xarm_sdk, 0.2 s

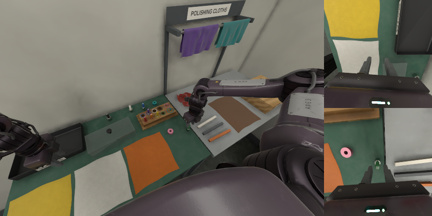R 414 -344 80, 0 0 -100, 10 -99 0, 32. L 434 317 172, 0 0 -100, 100 1 0, 39. Base. Camera 127 -31 677, 61 -25 -75, -38 -92 0
right.set_servo_cartesian([414.2, -344.2, 79.7, -180.0, -0.2, 6.0])
right.set_gripper_position(244)
left.set_servo_cartesian([433.6, 317.4, 172.1, -179.9, 0.0, 90.6])
left.set_gripper_position(300)
base.move(0.0, 0.0, 0.0)

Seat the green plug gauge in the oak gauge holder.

right.set_servo_cartesian([414.6, -344.2, 62.8, -180.1, -0.3, 5.9])
left.set_servo_cartesian([434.0, 317.8, 171.7, -179.9, 0.0, 90.6])
